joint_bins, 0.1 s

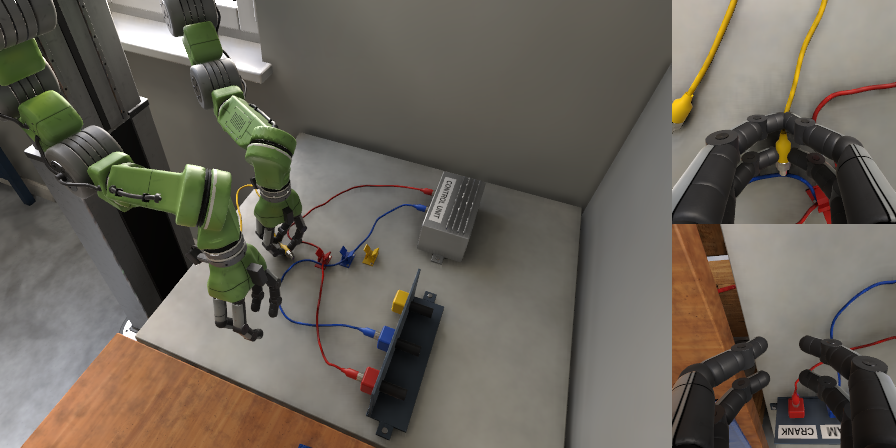R joints 12 -30 71 72 137 123 38, 476 -284 113, 21 -5 -98, 6 100 -4, 28, tips 18 -22 147, 18 22 146, -18 22 147, -18 -22 146. L joints -38 -11 46 67 135 126 53, 396 -53 20, 0 -1 -100, 51 86 0, 0, tips 19 3 146, 18 -4 146, -18 -11 145, -18 11 145. Torso joints 793. Base. Camera 744 -602 773, -25 63 -73, 92 39 1

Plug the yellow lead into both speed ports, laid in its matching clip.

120 126 123 136 126 128 156 57 128 128 128 128 128 128 128 128 128 128 128 128 135 115 132 145 129 126 132 0 127 129 129 128 128 128 128 128 128 128 128 128 128 128 128 128
